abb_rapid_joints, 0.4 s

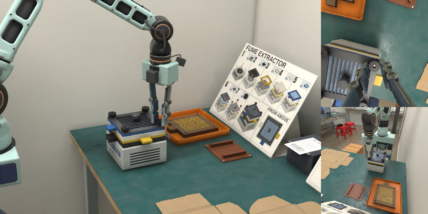R joints -23 32 -31 95 18 58 134, 542 -2 153, 0 0 -100, 52 -85 0, 25. Torso joints 325. Base. Camera -48 -1366 806, 37 85 -38, 92 -39 1
MoveAbsJ [-22.5,31.7,-30.8,95.3,18.3,58.0,134.2], vmax, fine, tool0;
g_MoveTo 24.7;
Set_torso [324.9];
Set_base [0.0,0.0,0.0];

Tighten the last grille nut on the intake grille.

MoveAbsJ [-25.0,32.6,-34.4,95.2,20.8,58.7,148.7], vmax, fine, tool0;
g_MoveTo 18.9;
Set_base [0.0,-0.1,0.0];
